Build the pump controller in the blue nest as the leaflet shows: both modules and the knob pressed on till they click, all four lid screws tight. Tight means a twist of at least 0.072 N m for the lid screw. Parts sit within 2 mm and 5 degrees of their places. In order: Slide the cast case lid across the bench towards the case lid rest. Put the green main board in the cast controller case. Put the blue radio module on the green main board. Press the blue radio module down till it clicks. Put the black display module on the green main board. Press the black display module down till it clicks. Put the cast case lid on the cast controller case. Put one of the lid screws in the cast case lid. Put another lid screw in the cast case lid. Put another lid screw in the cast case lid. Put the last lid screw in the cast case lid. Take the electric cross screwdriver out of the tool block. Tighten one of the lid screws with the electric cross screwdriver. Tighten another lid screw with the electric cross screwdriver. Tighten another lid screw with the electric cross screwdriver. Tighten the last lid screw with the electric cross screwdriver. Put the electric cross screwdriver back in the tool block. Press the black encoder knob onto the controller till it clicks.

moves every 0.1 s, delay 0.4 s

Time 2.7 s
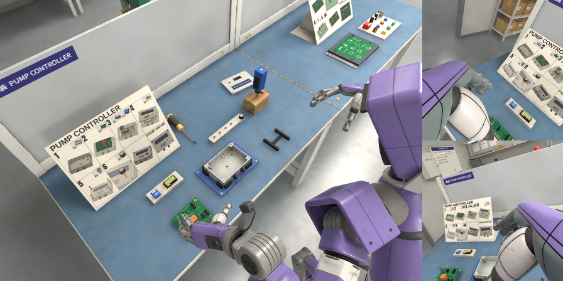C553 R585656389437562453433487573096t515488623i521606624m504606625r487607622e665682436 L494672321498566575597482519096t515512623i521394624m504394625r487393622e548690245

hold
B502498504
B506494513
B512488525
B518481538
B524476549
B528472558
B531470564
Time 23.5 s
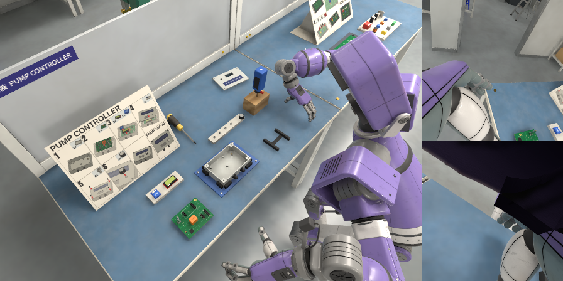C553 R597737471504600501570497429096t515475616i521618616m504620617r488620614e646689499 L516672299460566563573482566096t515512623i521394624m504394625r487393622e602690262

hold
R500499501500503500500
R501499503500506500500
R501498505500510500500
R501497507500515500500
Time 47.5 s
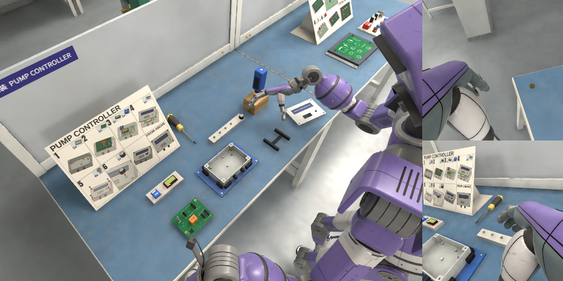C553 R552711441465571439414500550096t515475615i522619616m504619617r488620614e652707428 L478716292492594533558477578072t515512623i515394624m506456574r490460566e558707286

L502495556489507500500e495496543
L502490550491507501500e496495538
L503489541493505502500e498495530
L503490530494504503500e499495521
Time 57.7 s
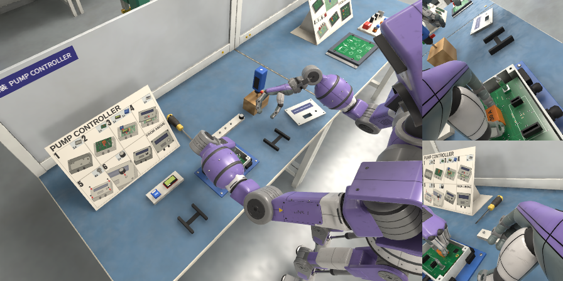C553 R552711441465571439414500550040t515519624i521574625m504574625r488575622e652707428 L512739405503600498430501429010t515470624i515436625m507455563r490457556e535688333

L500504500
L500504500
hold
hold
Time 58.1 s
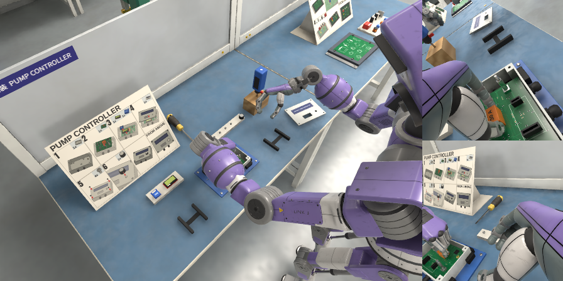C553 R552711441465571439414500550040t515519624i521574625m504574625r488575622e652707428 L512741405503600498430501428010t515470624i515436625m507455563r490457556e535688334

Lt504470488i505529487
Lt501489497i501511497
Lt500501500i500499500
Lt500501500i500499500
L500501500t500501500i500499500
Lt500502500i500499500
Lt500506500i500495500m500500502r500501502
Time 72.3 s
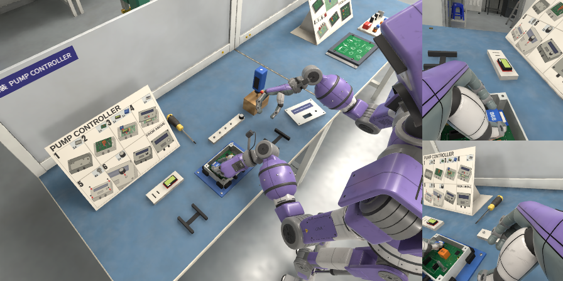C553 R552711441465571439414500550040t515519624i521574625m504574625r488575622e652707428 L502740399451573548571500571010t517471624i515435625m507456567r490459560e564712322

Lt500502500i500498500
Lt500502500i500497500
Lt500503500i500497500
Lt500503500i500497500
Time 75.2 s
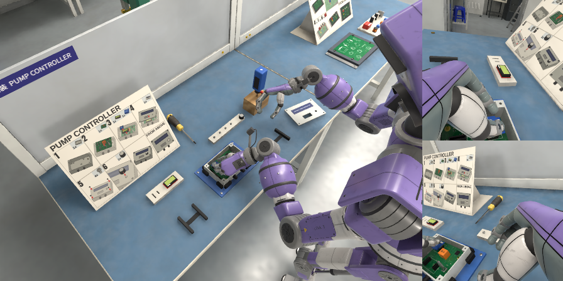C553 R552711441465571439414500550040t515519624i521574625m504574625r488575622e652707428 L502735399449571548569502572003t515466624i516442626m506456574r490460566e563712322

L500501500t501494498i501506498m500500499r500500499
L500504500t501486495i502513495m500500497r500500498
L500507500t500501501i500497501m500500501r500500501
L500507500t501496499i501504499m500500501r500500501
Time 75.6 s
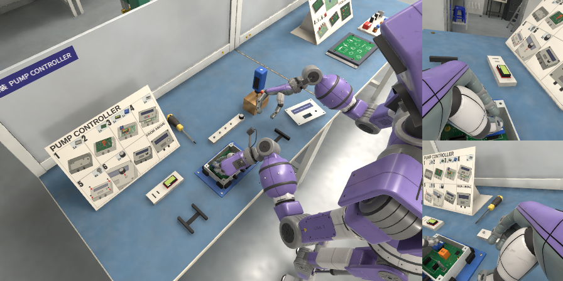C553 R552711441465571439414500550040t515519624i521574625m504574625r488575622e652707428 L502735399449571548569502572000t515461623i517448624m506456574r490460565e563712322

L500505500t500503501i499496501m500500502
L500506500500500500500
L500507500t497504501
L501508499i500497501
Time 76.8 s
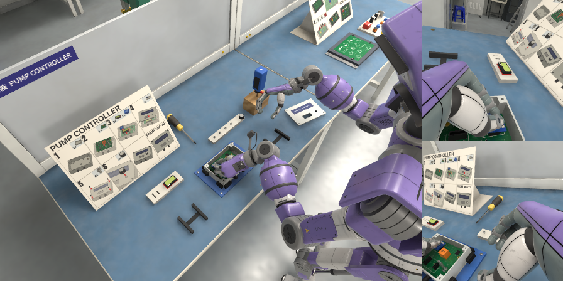C553 R552711441464571439414500550040t515519624i521574625m504574625r488575622e652707428 L502739398448570549569502572000t518460624i517447625m506456574r490460566e564712322

L498498500t492508501i498492501
L499493501t492508501
L501492501i500501500
Lt499502500i501504499
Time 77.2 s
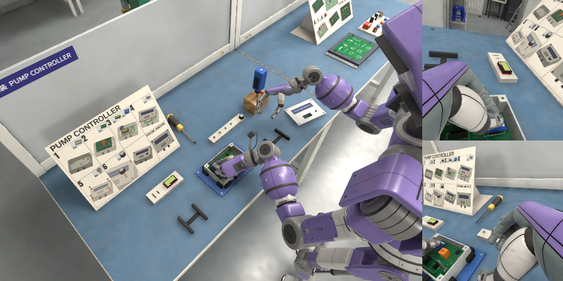C553 R552711441465571439414500550040t515519624i521574625m504574625r488575622e652707428 L502739398448570549570502572000t517460624i516444625m506456574r490460566e564712322

Lt504497499i501505499
L499500500t505495499
hold
hold
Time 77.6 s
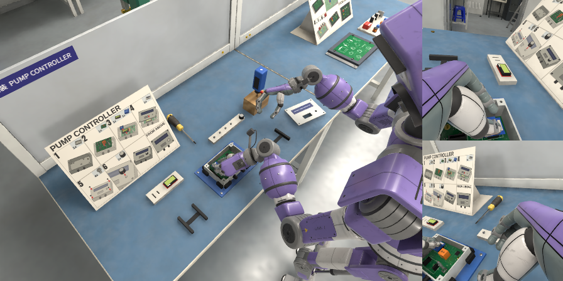C553 R552711441464571439414500550040t515519624i521574625m504574625r488575622e651707428 L502736399449571548569502572004t510467625i516441626m506456574r490460566e564712322

L500494499t501499500
L498487498t501504500i499496500
L490484494t501509500i499490500e489496495
L480484488t500514500i499485500
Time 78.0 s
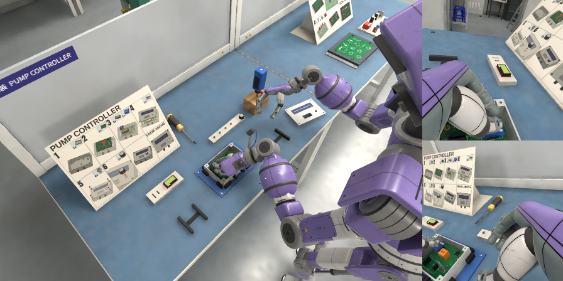C553 R552711441464571439414500550040t515519624i521574625m504574625r488575622e652707428 L502736399449571548569502572000t514463624i516444625m506456574r490460566e564712322

L469491481t500517500i499483500
L460498475t500518500i500482500
L456502472t500516500i500484500e481493479
L456502472500500501500i500490500e481491479
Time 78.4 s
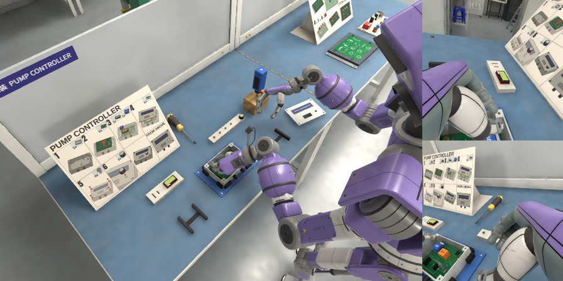C553 R552711441464571439414500550040t515519624i521574625m504574625r488575622e652707428 L498730396449571548569502572010t515471624i516435625m506456574r490460566e560711320

L457502473e483491482
L461504475e485491485
L468510479
L478516486
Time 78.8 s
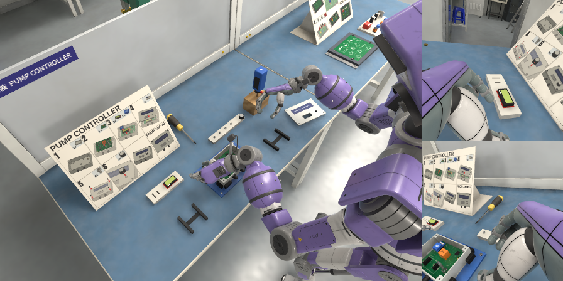C553 R552711441464571439414500550040t515519624i521574625m504574625r488575622e652707428 L479730384448571548569502572040t515490624i515415625m506456574r490460566e552708312

L489518493
L496514497
L500508499
L501503500
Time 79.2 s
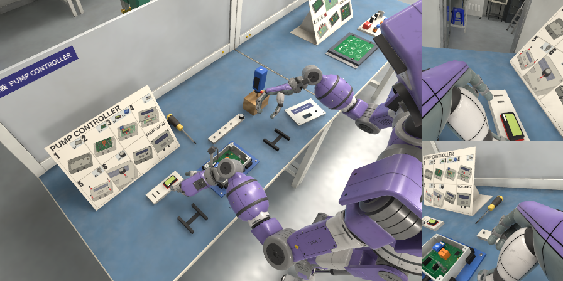C553 R552711441465571439414500550040t515519624i521574625m504574625r488575622e652707428 L465734375448571548570502572042t515492624i515414625m506456574r490460566e548705307

hold
hold
L497501504
L493501508
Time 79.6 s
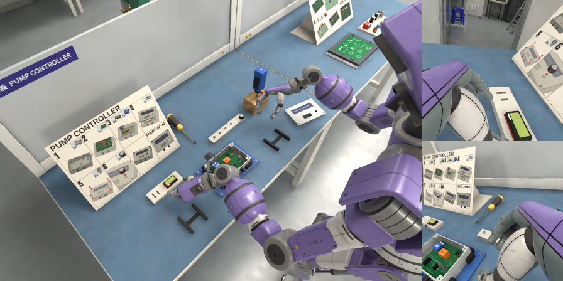C553 R552711441465571439414500550040t515519624i521574625m504574625r488575622e652707428 L464738375448571548569502572042t515492624i515414625m506456574r490460566e548705307

L489502512
L487504513
L487505514
L489506512
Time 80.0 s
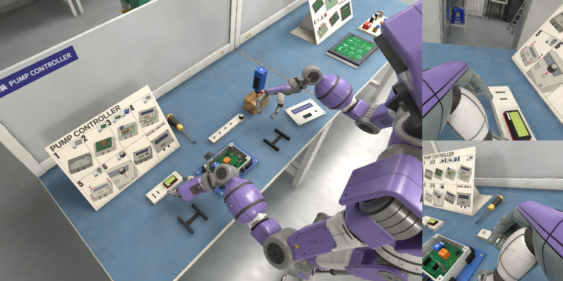C553 R552711441465571439414500550040t515519624i521574625m504574625r488575622e652707428 L463738376448571548569502572042t515492624i515414625m506456574r490460566e548705309

L493507508
L497510503
L499510501501500500500
L500508501
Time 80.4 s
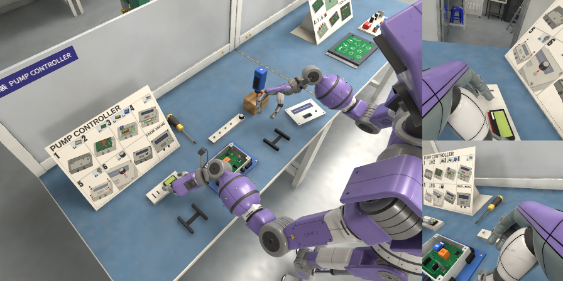C553 R552711441465571439414500550040t515519624i521574625m504574625r488575622e652707428 L458740382448571548569502572042t515492624i515414625m506456574r490460566e545703317

L500505500
Le497499498
hold
Lt498496500i500503500
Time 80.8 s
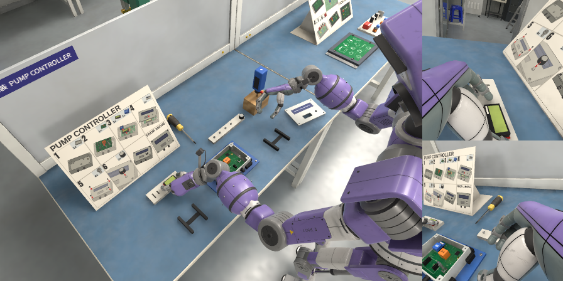C553 R552711441465571439414500550040t515519624i521574625m504574625r488575622e652707428 L457744383448570549569502572042t515492624i515414625m506456574r490460566e545702320

Lt499494500i500505500
Li500505500
Lt498495500i500505500
Li500505500
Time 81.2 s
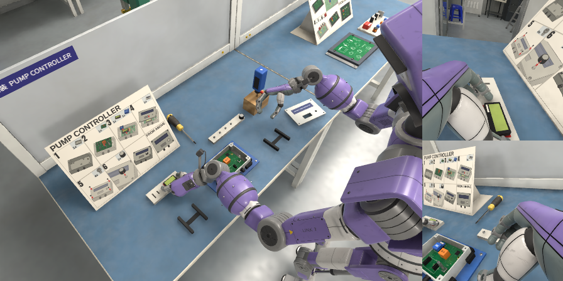C553 R552711441465571439414500550040t515519624i521574625m504574625r488575622e652707428 L457745383448570549569501572042t516492624i515415625m506456574r490460566e545702319

Lt498497500i500505500
Lt498496500i500505500
L500500500t498499500i500501500
Lt498494499i500505499m500500498r500500498
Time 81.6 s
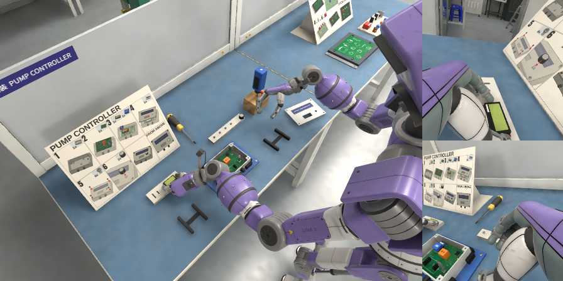C553 R552711441464571439414500550040t515519624i521574625m504574625r488575622e652707428 L457745383448570549569501572034t517488624i515421625m506456574r490460566e545702319

L500500500m500500497r500500497
Lt499493499i501506499m500500497r500500497
Lm500500497r500500497
Li500506500m500500497r500500497
Lm500500497
hold
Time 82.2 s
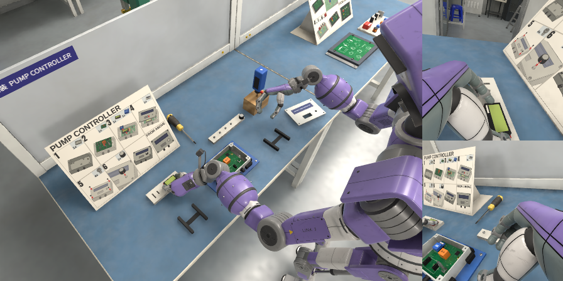C553 R552711441465571439414500550040t515519624i521574625m504574625r488575622e652707428 L457745383448570549569501572032t516487624i515423625m506456572r490460563e545702319

Lm500500498r500499499
L500498500
L500495500
L500494500
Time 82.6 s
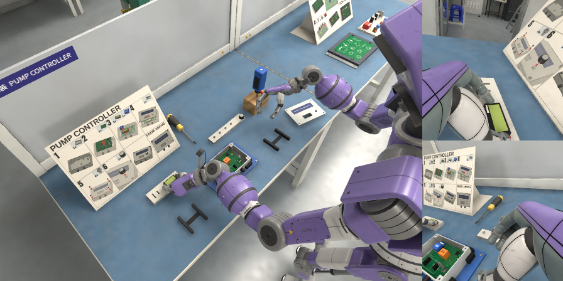C553 R552711441465571439414500550040t515519624i521574625m504574625r488575622e652707428 L457744383448570549569502572032t516486624i515423625m506456568r490460560e545702319

L500494500
L500492500
L500491500
L500491500
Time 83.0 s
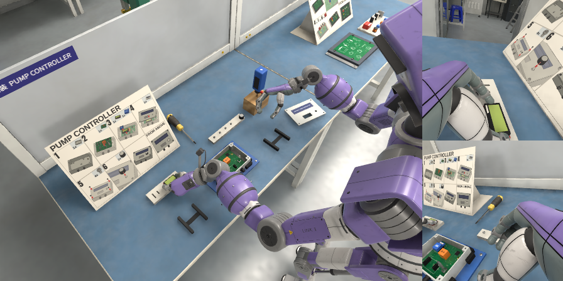C553 R552711441465571439414500550040t515519624i521574625m504574625r488575622e652707428 L457743383448570548569502572032t516486624i515423626m506456567r490459559e544702319

L499492500
L499495500
L500498500
hold
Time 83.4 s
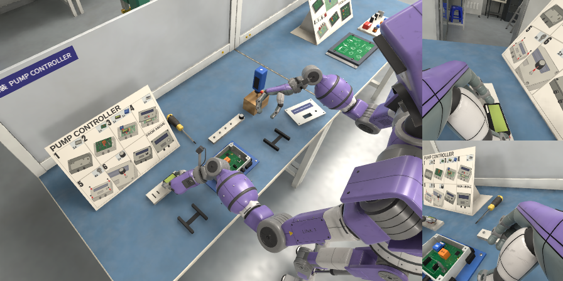C553 R552711441465571439414500550040t515519624i521574625m504574625r488575622e652707428 L457739383448570549569502572032t516486624i515423626m506456567r490459559e544702318

hold
L500494500
L501488500
L506481501t501494500r500499499
L514479502
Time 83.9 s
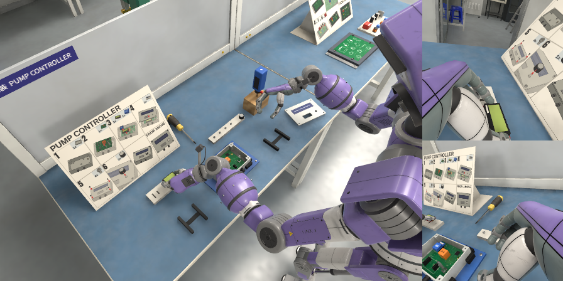C553 R552711441465571439414500550040t515519624i521574625m504574625r488575622e652707428 L457738383448570548569502572032t516486624i515423626m506456567r490459559e544702318

L528483505e507505494
L540492508e513510495
L547498509e519513497
L548500509500499500500e521513500
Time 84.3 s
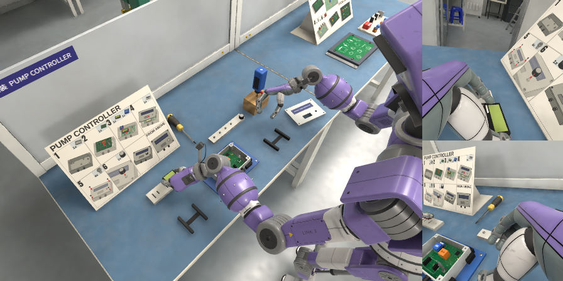C553 R552711441465571439414500550040t515519624i521574625m504574625r488575622e652707428 L459732383448570549569502572032t516486624i515423626m506456567r490458559e544702316

L549500510500499501500e521512502
L548502510
L550501510
L548500510500499500500
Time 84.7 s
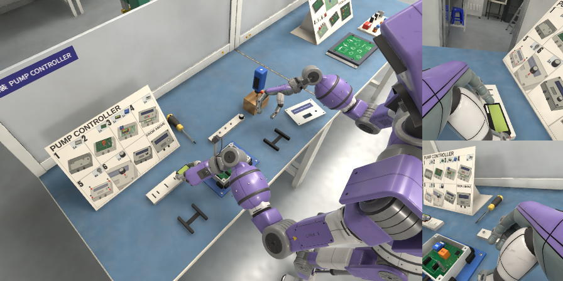C553 R552711441465571439414500550040t515519624i521574625m504574625r488575622e652707428 L476728386448570548569502572032t516486624i515423626m506456567r490458559e552707314

L547501509e521508507
L545502509500499501500e520506506
L536507507
L524512505
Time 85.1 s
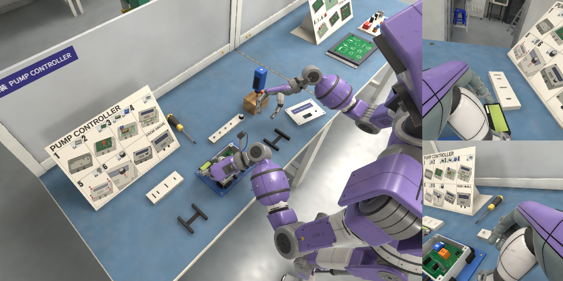C553 R552711441465571439414500550040t515519624i521574625m504574625r488575622e652707428 L498728390447570548569502573032t516486624i515423626m506456567r490458559e562712316

L513515502
L504512501
L501507500
hold
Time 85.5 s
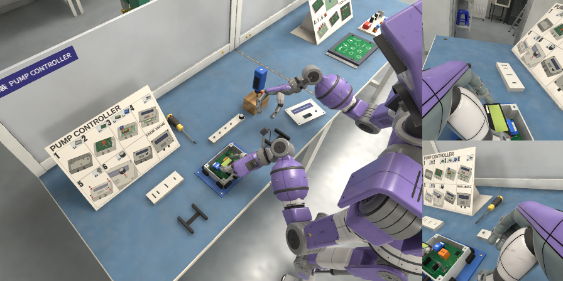C553 R552711441465571439414500550040t515519624i521574625m504574625r488575622e652707428 L515730394446569547568503573032t516486624i515423626m506456567r490458559e570714318

hold
hold
L499503501
L499506501500501499500
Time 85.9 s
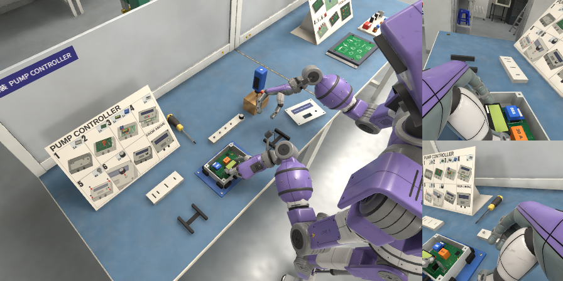C553 R552711441465571439414500550040t515519624i521574625m504574625r488575622e652707428 L517735394446569547568503574032t516486624i515423626m506456567r490458559e571715318

L500507500500502499500
L501506499500502499500
L501503500
L500501500
hold
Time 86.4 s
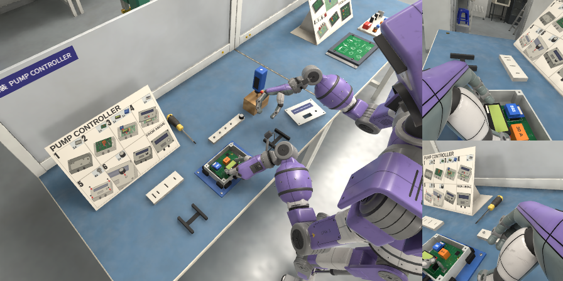C553 R552711441465571439414500550040t515519624i521574625m504574625r488575622e652707428 L517736395447570548569502573032t516486624i515423626m506456567r490458559e571715317

hold
L500501500
L500502500
L500503500
L500503500
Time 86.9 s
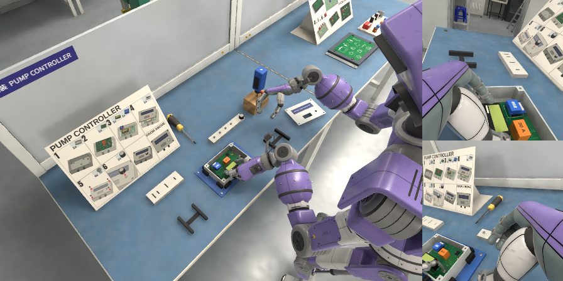C553 R552711441465571439414500550040t515519624i521574625m504574625r488575622e652707428 L517737394448570549570502572032t516486624i515423626m506456567r490458559e571715317

L500503500
hold
L500502500
hold
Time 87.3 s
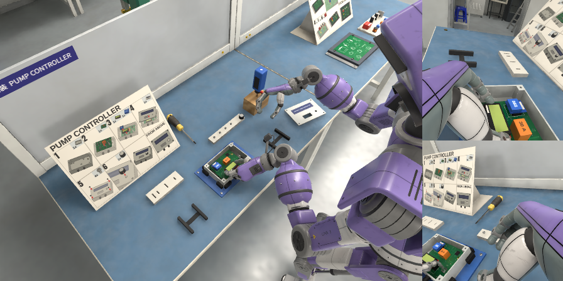C553 R552711441465571439414500550040t515519624i521574625m504574625r488575622e652707428 L517738394448570549569502572032t517486624i515423626m506456567r490458559e571715316

hold
L500501500t499490499i501510498r500501501
L501500500t499488499i501512498
Lt500496500i501504500r500499500
Lt500501500i500499500r500499499
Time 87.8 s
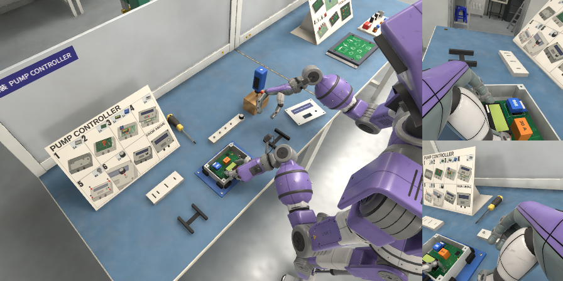C553 R552711441465571439414500550040t515519624i521574625m504574625r488575622e652707428 L517739394448570549569502572032t517486624i515423626m506456567r490458559e572715316

Lt500502500i500498500
Lt500503500i500498500
Lt500503500i500498500
Lt500504500i500494500m500500501r500501501
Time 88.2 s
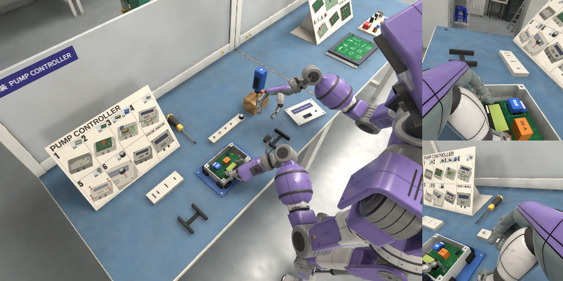C553 R552711441465571439414500550040t515519624i521574625m504574625r488575622e652707428 L517739394448570549569502572032t517486625i515423625m506456567r490458559e572715316

Lt499502500i500495500m500500504r500501504
Lt498500500i500497500m500500506r500501505
Lm500500505r500501505
Lm500500503r500501504
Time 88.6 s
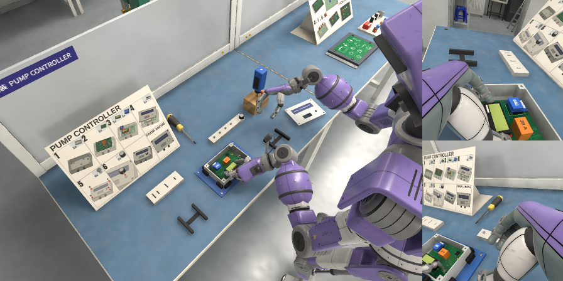C553 R552711441465571439414500550040t515519624i521574625m504574625r488575622e652707428 L517739394448570549570502572036t517489625i515420625m506456567r490458558e572715316

L500497500m500500502
L500494500
L500493500e495499501
L500493501
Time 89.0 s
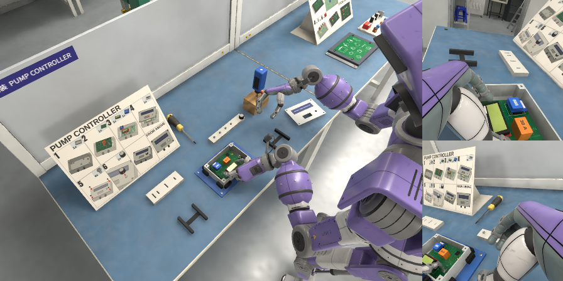C553 R552711441465571439414500550040t515519624i521574625m504574625r488575622e652707428 L517739394448570549570502572039t515490625i515416625m506456573r490459564e572715316

L499492501
L499493501
L500497500499500499500
L500499500
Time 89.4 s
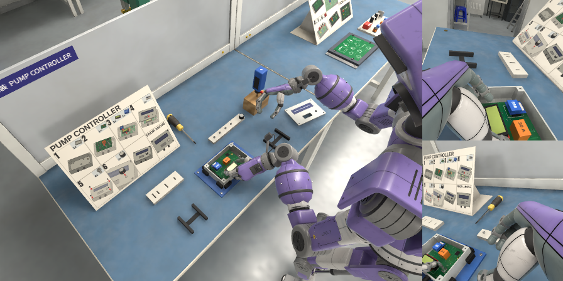C553 R552711441465571439414500550040t515519624i521574625m504574625r488575622e652707428 L517736394448570549570502572039t515490625i515416625m506456574r490460566e570715317

L500500500500500500500
L500500500
Lt500495500i500505500
Lt500490500i500511500
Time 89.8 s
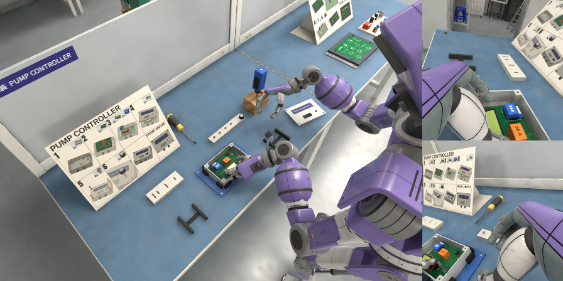C553 R552711441465571439414500550040t515519624i521574625m504574625r488575622e652707428 L517734395449571548570502572039t515490625i515416625m506456574r490460566e570715317

Lt500489500i500512500
Lt500490500i500512500
Lt500490500i501513500
Lt500490500i500506500
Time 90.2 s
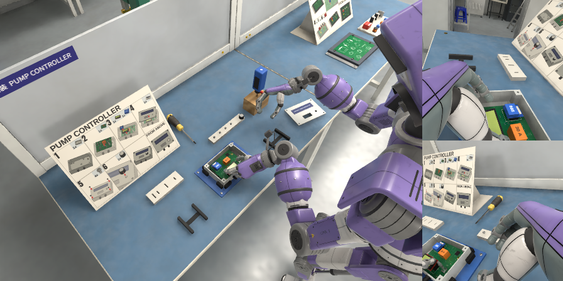C553 R552711441465571439414500550040t515519624i521574625m504574625r488575622e652707428 L517734395448571548570502572032t515486625i515421626m506456574r490460566e570715317

Lt500494500i500506500
Lt500495500
Lt500496499i501507499
Lt501485495i503516495m500500498r500500498
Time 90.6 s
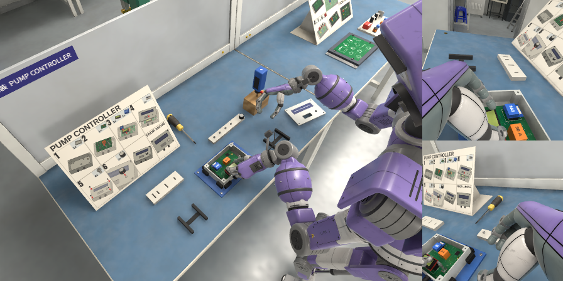C553 R552711441465571439414500550040t515519624i521574625m504574625r488575622e652707428 L517734395448571548570502572012t515473625i516435626m506456574r490460566e570715317

L500502500t500499500i500499500m500500501r500500501
L500505500i499495501m500500501r500500501
L500508500m500500501
L500508500
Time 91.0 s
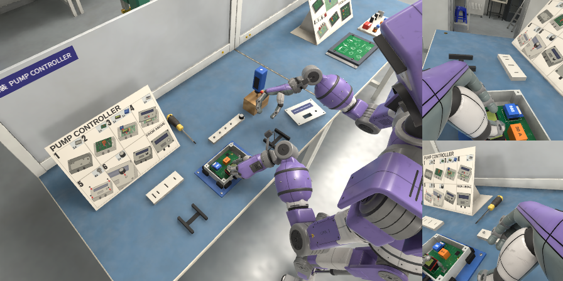C553 R552711441465571439414500550040t515519624i521574625m504574625r488575622e652707428 L517734395448571548570502572000t516465623i517444624m506456574r490460565e570715317

L500507500
L501507500t497502500i499499500
L501508500t496502500
L501509499i499498500
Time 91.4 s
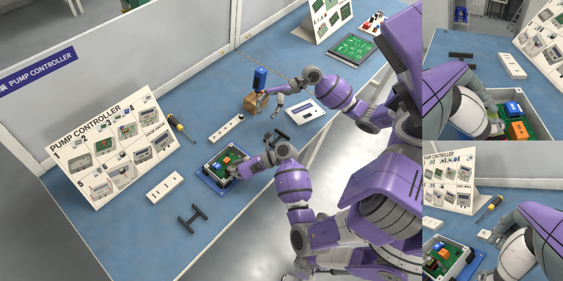C553 R552711441464571439414500550040t515519624i521574625m504574625r488575622e652707428 L517736395448570548569502572004t517467624i516440625m506456575r490460566e571715317

L501510499t495502500i499498501
L502511499t494502500
L501512500i498497501
Lt493502500
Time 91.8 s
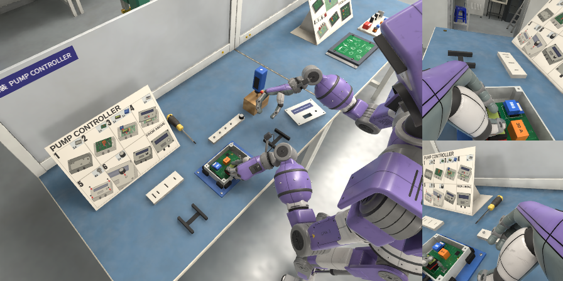C553 R552711441465571439414500550040t515519624i521574625m504574625r488575622e652707428 L517737395447570549570502572004t518467624i516440625m506456574r490460566e571715317

L500508500
L501503500t492502500i497496501
L501497500
L501493500t492503500i498496501
